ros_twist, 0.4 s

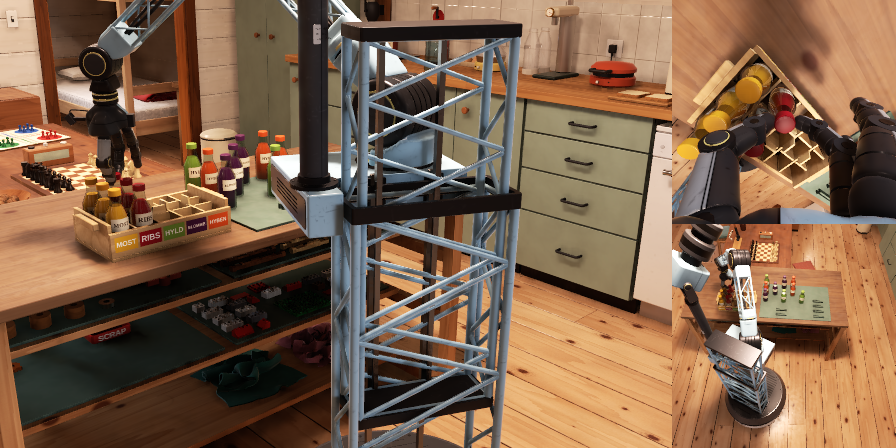R 564 544 964, 8 -2 -100, 93 -36 8, 24, tips 0 -24 175, 30 95 176, 0 23 177, -30 95 177. Base. Camera -1354 562 1464, 90 -28 -33, -30 -96 0

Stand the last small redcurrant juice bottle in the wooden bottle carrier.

twist: {linear: {x: 0.002, y: 0.001, z: 0.007}, angular: {x: 0.00, y: 0.00, z: 0.00}}
gripper: {position: 0.027}
thumb: {thumb_x: 0.000, thumb_y: -0.005, thumb_z: 0.000}
index: {index_x: 0.000, index_y: 0.000, index_z: 0.000}
middle: {middle_x: 0.000, middle_y: 0.010, middle_z: -0.001}
ring: {ring_x: 0.000, ring_y: 0.000, ring_z: 0.000}
cmd_vel: {linear: {x: 0.000, y: 0.000}, angular: {z: 0.000}}
